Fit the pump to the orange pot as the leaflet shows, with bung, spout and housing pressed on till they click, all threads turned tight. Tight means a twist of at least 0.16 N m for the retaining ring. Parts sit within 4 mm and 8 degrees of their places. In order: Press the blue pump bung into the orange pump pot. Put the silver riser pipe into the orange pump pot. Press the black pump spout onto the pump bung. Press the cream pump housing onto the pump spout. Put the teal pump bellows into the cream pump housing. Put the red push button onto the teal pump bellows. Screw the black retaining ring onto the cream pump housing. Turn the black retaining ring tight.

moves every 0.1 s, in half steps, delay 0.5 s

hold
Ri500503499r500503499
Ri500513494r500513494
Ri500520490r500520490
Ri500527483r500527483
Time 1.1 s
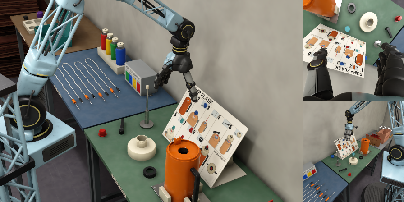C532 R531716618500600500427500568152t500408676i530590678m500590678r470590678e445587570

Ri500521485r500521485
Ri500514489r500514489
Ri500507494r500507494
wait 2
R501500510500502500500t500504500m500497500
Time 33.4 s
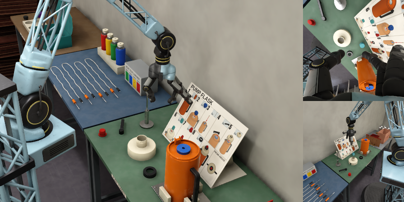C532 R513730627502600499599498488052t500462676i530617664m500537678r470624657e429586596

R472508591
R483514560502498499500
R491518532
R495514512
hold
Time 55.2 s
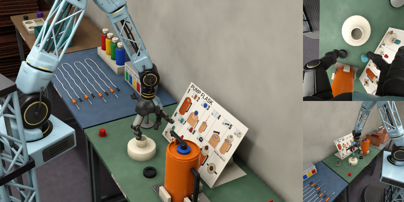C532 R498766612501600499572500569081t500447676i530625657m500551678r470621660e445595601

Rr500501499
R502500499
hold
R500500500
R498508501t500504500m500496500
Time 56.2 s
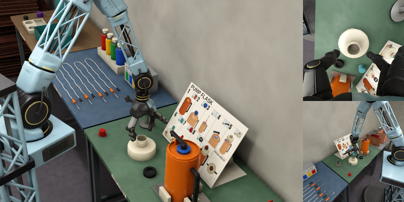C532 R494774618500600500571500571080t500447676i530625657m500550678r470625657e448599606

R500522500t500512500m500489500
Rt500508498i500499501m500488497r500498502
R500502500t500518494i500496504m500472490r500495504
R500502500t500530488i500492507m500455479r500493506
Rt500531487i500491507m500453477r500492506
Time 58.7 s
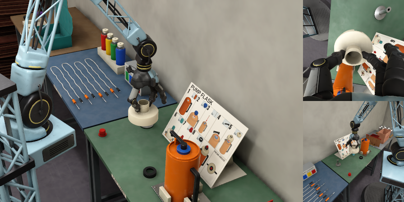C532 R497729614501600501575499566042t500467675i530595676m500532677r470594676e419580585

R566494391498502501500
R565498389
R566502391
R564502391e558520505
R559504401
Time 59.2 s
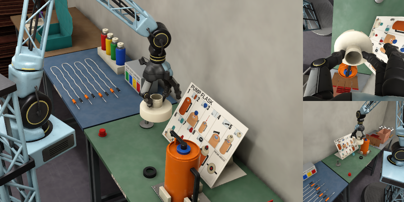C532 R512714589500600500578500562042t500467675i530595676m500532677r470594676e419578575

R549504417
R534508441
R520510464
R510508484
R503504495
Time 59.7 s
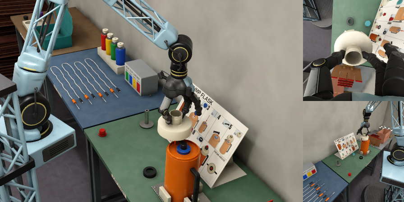C532 R529715560500600500579500562042t500467675i530595676m500532677r470594676e434582575

hold
hold
R499502503500498500500
R499506503
R501514502500498500500
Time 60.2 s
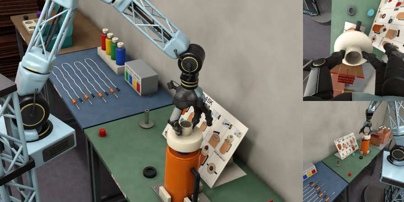C532 R535717551500600500579500562042t500467675i530595676m500532677r470594676e440585574

R500520500
R500524500
R500524500
R500522500
R500520500
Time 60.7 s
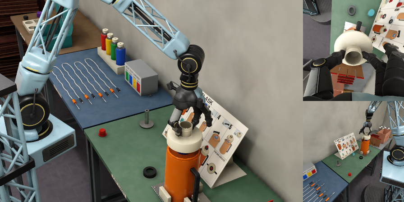C532 R534718551500600500578500563042t500467675i530595676m500532677r470594676e441585574

R500518500
R498514501
R498514501
R500514500
R500516500
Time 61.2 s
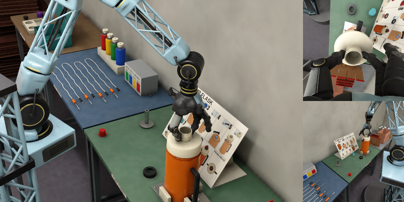C532 R535725551500600500578500563042t500467675i530595676m500532677r470594676e445587575

R500520500
R500524500
R500530500
hold
Rm500452478
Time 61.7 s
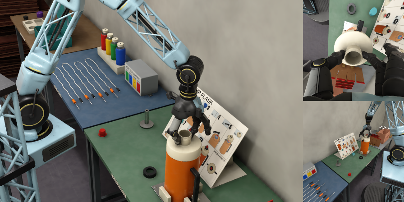C532 R534728551501600500578500563042t500467675i530595676m500531677r470594676e446588575

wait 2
R500510500t500517495m500474492
R500500500t500501500m500499500
R500498500t500499500m500500501
R500494500
R500480500m500499500
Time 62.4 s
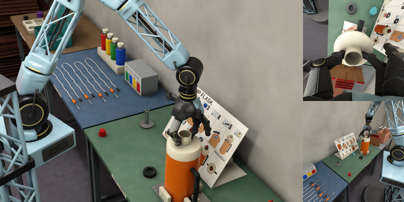C532 R534728551501600500578500563041t500466675i530595676m500531677r470594676e447588575

R501462502t500500499i500502499m500500499r500502499
R500442506500496500500t500496500i500504498m500504499r500504498
R499436515500492500500t500490500i500515492m500510500r500514493
R497456543500484500500i500517490r500522488e468488506
R496484573500474500500t500494501i500516490m500506501r500520488e480496517
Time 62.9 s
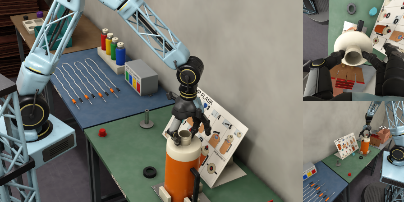C532 R535726551500600500578500563047t500464675i530595676m500534678r470594676e445587575

R497514602500460500500t500498501i500514490r500514490
R494532613500450500500i500511491r500509493
R493544611502444499500i500508494
R495548604502442499500r500503497
R497558589502442499500i500502498
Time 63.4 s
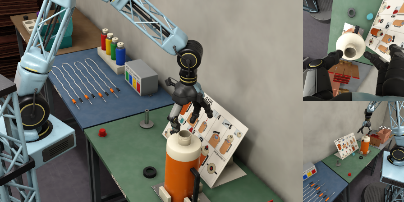C532 R534715560501600500570499572064t500455675i530612667m500543678r470615665e437584575

R498568578503442501500r500503497
R497582564504442501500
R499592549504442499500
R498602532502442499500
R498612520502442499500r500504496e571546511
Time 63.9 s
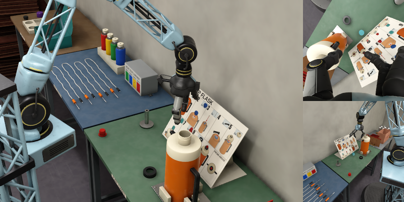C532 R533726588501600500525499597066t500455676i530624657m500543678r470621660e441587582

R500622506504444499500e579554504
R500624500504448501500
R499618498502460499500
R499606498502472499500r500502498
R497578499502484499500
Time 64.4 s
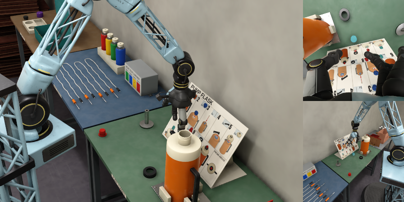C532 R532752601499600501470498595066t500455676i530624657m500543678r470622659e457597587

R501548496r500504496
R499522498
hold
hold
R500498500
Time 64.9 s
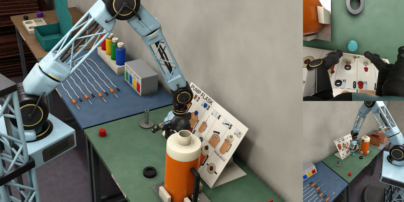C532 R532782601498600502440497580066t500455676i530624657m500543678r470621660e477613587

R500502500t500502500m500498500r500503497
R500512500t500505500m500495500
R502522499t500509500m500491500
R502526499t500511500m500489500
R500526500t500512500m500489500
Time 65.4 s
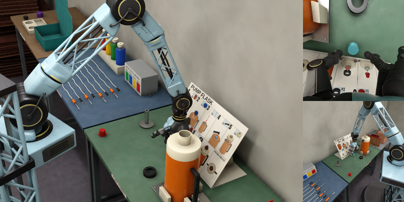C532 R532784601498600503440497580066t500455676i530624657m500543678r470622660e478615586

R501518502t500512500m500489500
R501508502t500502499m500498499
R498502501t500504499i500498502m500493498r500502498
Rt500506498i500495505m500489497r500499501
Rt500508498i500493506m500488497r500495504
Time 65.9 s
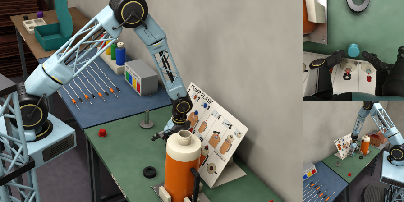C532 R533790600498600503440497580044t500465676i530624657m500532678r470621661e482618587

Rt500508498i500492506r500493505
Ri500492506r500492506
Ri500492506r500492505
R500498500i500492505r500492505
R500486500i500492505
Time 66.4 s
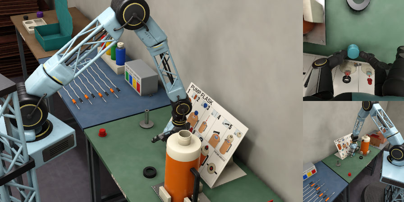C532 R533791601498600503440497580034t500470676i530620661m500527677r470618663e482619587

R500468500t500508498i500492505r500494504
R500442500t500504499i500492505m500496500r500496502e465462501
R500418500t500503500i500496502m500498500r500499500
R500396500500502500500t500503500m500497500r500502498
R499408498500504500500t500499502i500524483m500504502r500523484
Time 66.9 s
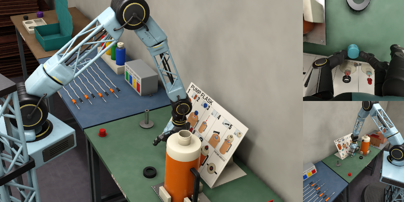C532 R533790601498600503440497580029t500472675i530608670m500524677r470606671e482618587

R500452500t500499501i500523484m500501501r500521485
Rt500498501m500505502
Ri500506495r500506495
Rm500502501
Rt500499500m500502500
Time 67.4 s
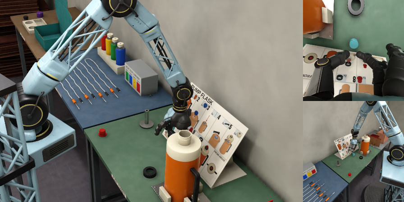C532 R533768601499600503441497581017t500477675i530607670m500518676r470609669e468605584

R498500501t500495500m500505500
R494498502t500492500m500508500
R492510502t500489500m500510500
R494532502500498500500t500488500m500511500
R496558499t500488500m500511500
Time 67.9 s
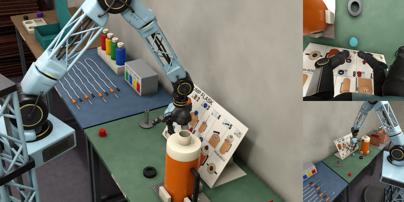C532 R533767601498600503441497581023t500476675i530625657m500522678r470625656e468604584

R497574499500498500500t500489500m500510500
R498568501500498500500
R498550501
R500526500
hold
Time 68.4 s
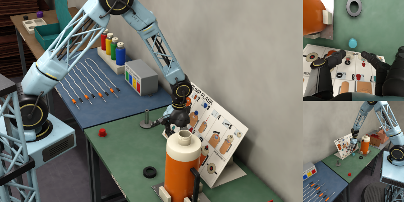C532 R531774601498600503441497580051t500462676i530625657m500536678r470625657e471607585

R500500500
hold
Rt500501500m500499500
R500508500t500504500m500496500
R500520500t500508500m500492500
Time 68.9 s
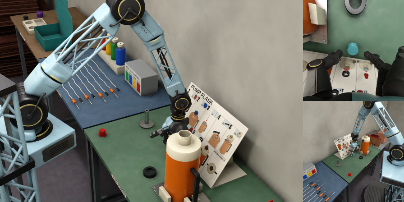C532 R531785601498600503440497580064t500455676i530625657m500542678r470625657e478615586

R502528499t500510500m500490500
R500530500t500512500m500489500
R498522501t500512500m500489500
R500512500t500508500m500494500
Rt500503500i500498501m500495499r500499501
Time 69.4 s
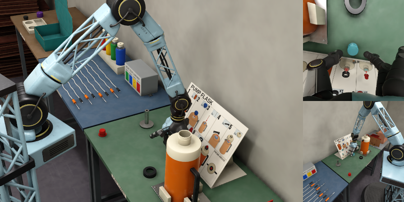C532 R531787601498600503440497580058t500458676i530625657m500539678r470625657e479616586

R500502500t500504499i500495504m500490497r500495504
Rt500506498i500493506m500487496r500491508
Ri500492506
Rt500508498i500492506m500487497r500492506
Ri500492506r500492506
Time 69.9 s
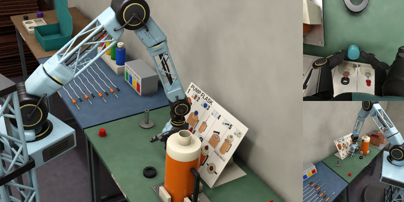C532 R531792601498600503440497580036t500470676i530624658m500529679r470625657e482619587

Ri500492505r500492506
R500490500i500492505r500492505
R500474500i500492505r500496503
R500448500i500492505e467466502
R500424500i500492504r500498501
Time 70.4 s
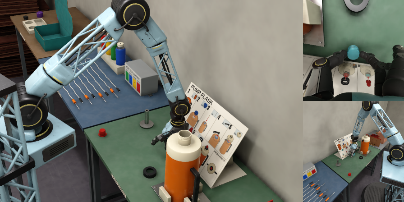C532 R531792601498600503440497580034t500470676i530613666m500527678r470613667e482619587

R498402501i500494503r500500499
R499386498i500495502
R500378500
R501376502
R503376501498502501500e426444486
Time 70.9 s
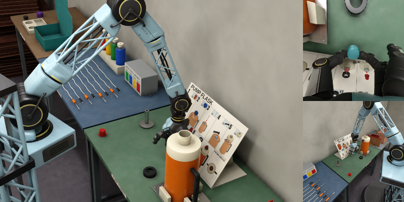C532 R531781601498600503440497580034t500470676i530600674m500527678r470607671e476612586

R502376499499508503500e427450488
R501378489501512502500
R502384472500514500500
R505400444498516501500
R507420418499516503500
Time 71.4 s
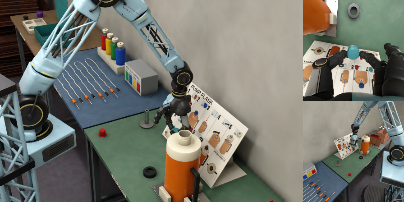C532 R531749601499600503440497580034t500470676i530596676m500527678r470602674e456595581

R509444396501516502500
R507460384501516502500
R507470382498516501500
R507472384498514501500
R507478397498510501500
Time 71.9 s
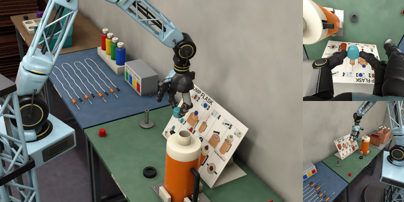C532 R532720590499600503451497587034t500470676i530596676m500527678r470602674e439584572

R505486417500506500500
R503496444
R502504468498502501500
R502506487
R501504497
